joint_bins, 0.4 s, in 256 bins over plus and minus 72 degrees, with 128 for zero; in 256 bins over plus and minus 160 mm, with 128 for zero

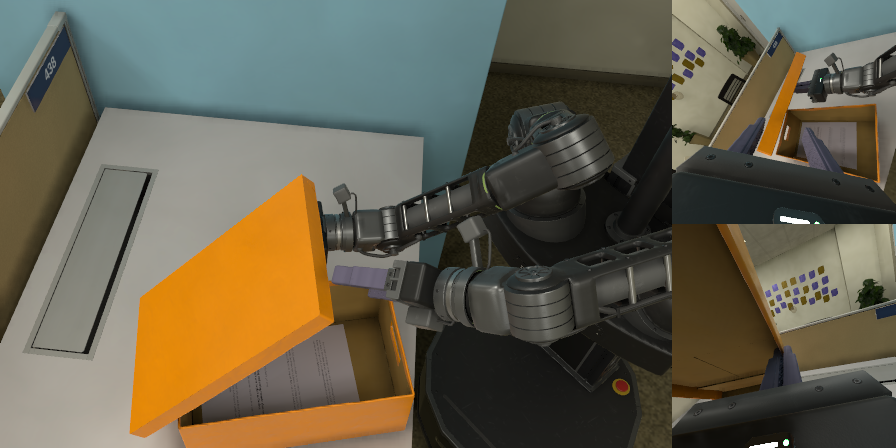R joints -55 62 -72 126 -145 54 23, 636 -366 315, 84 -54 5, -53 -84 -8, 3. L joints -27 28 -9 70 35 59 53, 608 -96 480, 25 -79 -57, -64 31 -71, 63. Torso joints 542. Camera 964 257 1264, -40 -46 -80, -78 63 3

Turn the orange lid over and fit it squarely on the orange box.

128 128 126 130 119 129 127 0 130 132 130 123 129 131 123 146 128
